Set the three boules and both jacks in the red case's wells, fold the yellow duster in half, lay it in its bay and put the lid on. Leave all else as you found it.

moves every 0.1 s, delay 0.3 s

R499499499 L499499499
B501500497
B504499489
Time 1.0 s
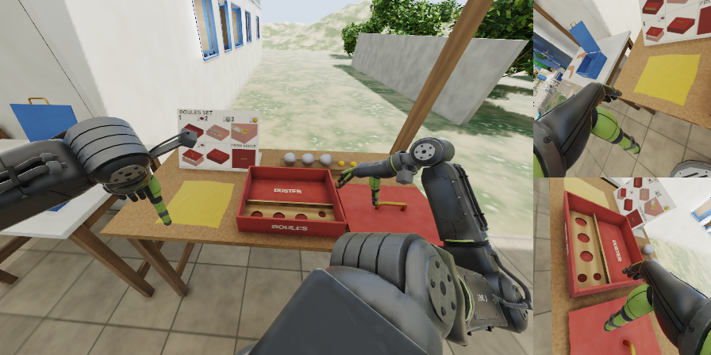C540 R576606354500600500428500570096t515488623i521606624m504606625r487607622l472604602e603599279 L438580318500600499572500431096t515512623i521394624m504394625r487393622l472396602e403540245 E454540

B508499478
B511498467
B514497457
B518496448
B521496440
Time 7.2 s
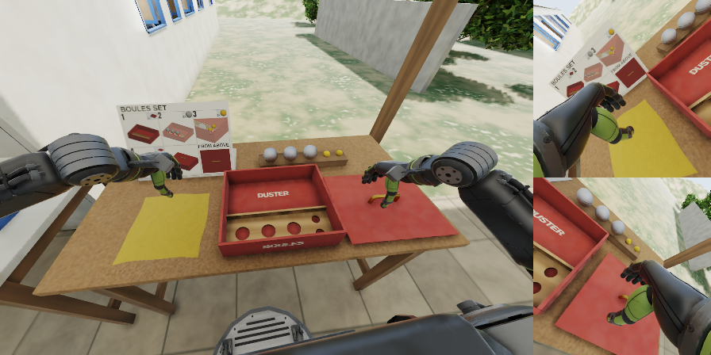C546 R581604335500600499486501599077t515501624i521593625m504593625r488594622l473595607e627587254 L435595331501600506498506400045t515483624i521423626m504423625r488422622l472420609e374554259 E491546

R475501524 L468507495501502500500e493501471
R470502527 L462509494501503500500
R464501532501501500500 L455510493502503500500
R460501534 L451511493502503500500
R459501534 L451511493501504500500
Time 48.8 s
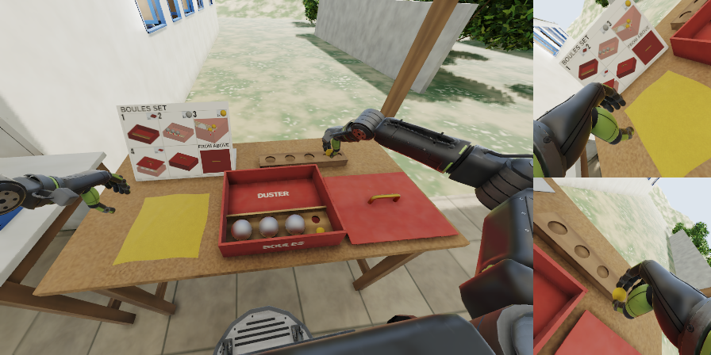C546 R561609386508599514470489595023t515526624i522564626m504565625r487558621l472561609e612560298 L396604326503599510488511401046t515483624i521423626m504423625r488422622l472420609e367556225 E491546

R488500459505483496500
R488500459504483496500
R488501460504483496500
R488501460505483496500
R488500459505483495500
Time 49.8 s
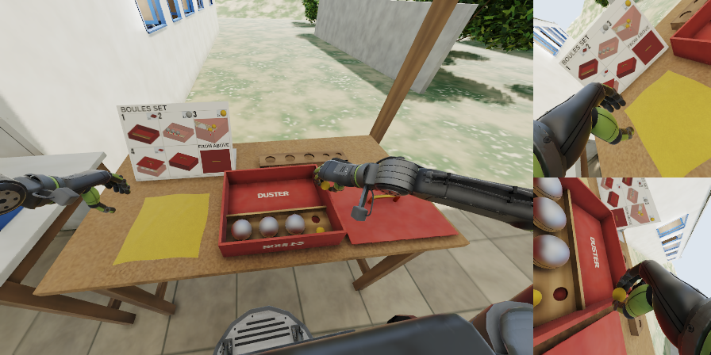C546 R548610343507591541417483554024t515526624i521564626m504565625r487558621l472561609e629559273 L396604326503599510488511401046t515483624i521423626m504423625r488422622l472420609e367556226 E491546

R498503491t501508498i500494498
R500500500499499500500
hold
R500499500
hold
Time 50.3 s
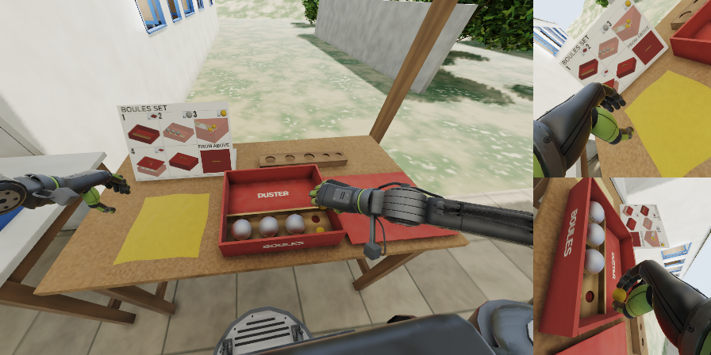C546 R544614329503588547409484537024t514525625i521564626m504564625r487558621l472561609e631559266 L396604326503599510488511401046t515483624i521423626m504423625r488422622l472420609e367556226 E491546

R500502499
R500515500
R499529501
R499533501
R500530500
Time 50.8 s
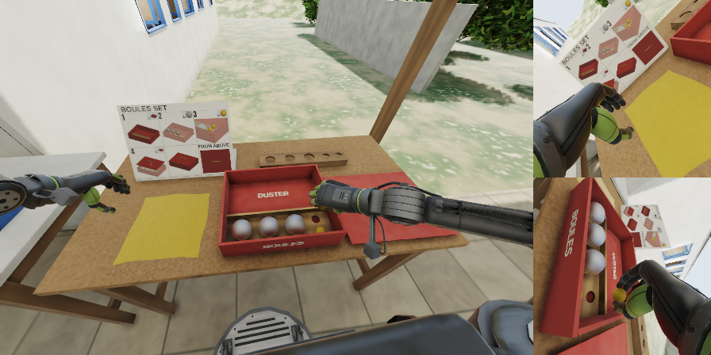C546 R544616329503589546408484536024t515525624i521564625m504564625r487558621l472561609e631559266 L396604326503599510488511401046t515483624i521423626m504423625r488422622l472420609e368556226 E491546

R500524499e496507508
R501518499t501506499i500496499m500498499e497503507
R500509499t500502500i500499500m500499500e498504503
R500503499t500499500i500501500m500501500r500501500l500501500e500501501
R501501499t501497500i500503500m500503500r500504500l500504500e499500501
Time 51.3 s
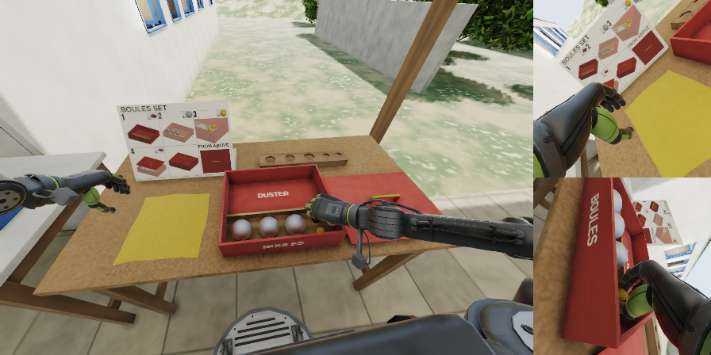C546 R543631330503589546408484537024t515525624i521564625m504564625r487558621l472561609e629564270 L396604326503599510488511401046t515483624i521423626m504423625r488422622l472420609e367556226 E491546

Ri500503500m500503500
hold
Rt502497500m500501500
Rt502496501
R501498500t502495501
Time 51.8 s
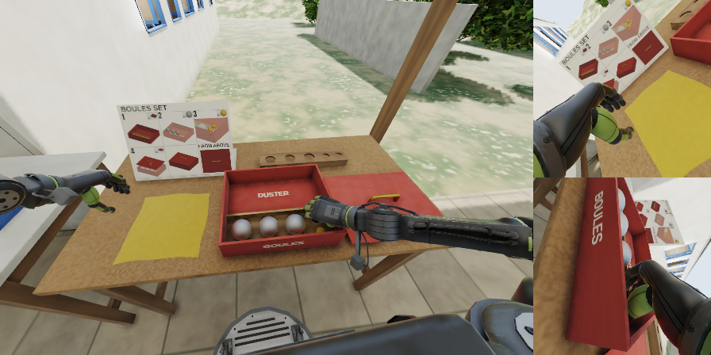C546 R543633330503589546408484537028t513524624i521567626m504568625r487562621l472565609e629564272 L396604326503599510488511401046t515483624i521423626m504423625r488422622l472420609e368556226 E491546

R501484501
R501468503t502496500
R499457510t500502500i500502500m500501500r500507500l500507500
R494454516500501500500t500498500i500507500m500507500r500513500l500511500
R480461514498504501500t500496500i500509500m500509500r500514500l500512500
R465472509496508503500l500508500
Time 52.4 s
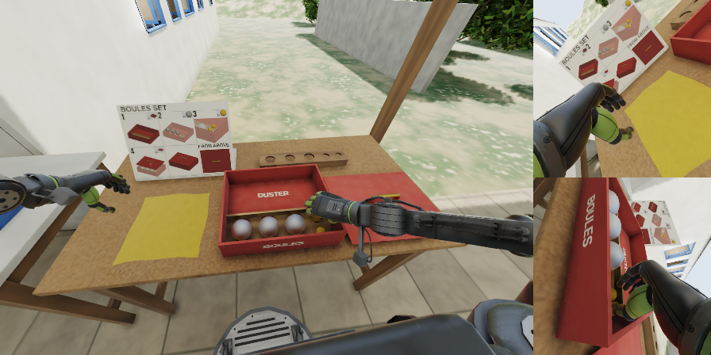C546 R543626330503589546408484537033t515520625i521568626m504568625r487562621l472565609e630562270 L396604326503599510488511401046t515483624i521423626m504423625r488422622l472420609e367556226 E491546

R454484502495510504500t500498500
R449493497495511504500
R448497494495512504500e455512555
R448498493494512504500e448509552
R448497494494511504500
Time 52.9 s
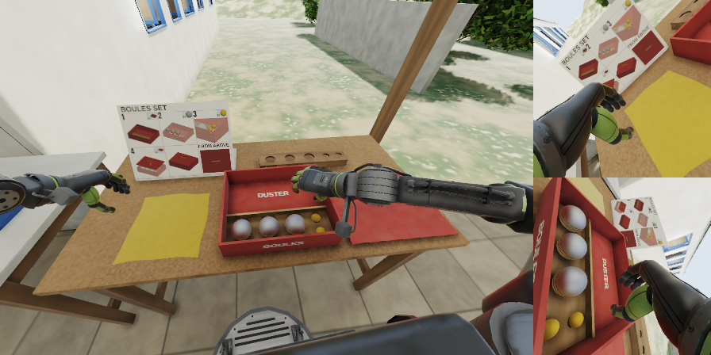C546 R529609335504591541413483547046t515516624i522577626m504577625r487578621l472579610e622562285 L396604326503599510488511401046t515483624i521423626m504423625r488422622l472420609e367556226 E491546

R448497494495511504500
R449497493495512505500
R449498493495512505500e438507525
R449498493494511504500
R449498493494511504500
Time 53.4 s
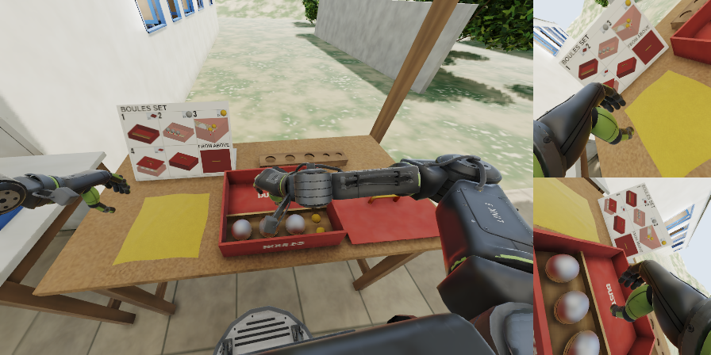C546 R501608332505596529427484566046t515516625i522577626m504577625r487578621l472579610e593568312 L396604326503599510488511401046t515483624i521423626m504423625r488422622l472420609e368556226 E491546

R450498493495511504500
R450498494495511504500
R450499494495511505500e443503496
R451503495495512505500e447500493 L501502499
R455512498497512505500e452495491 L501518499
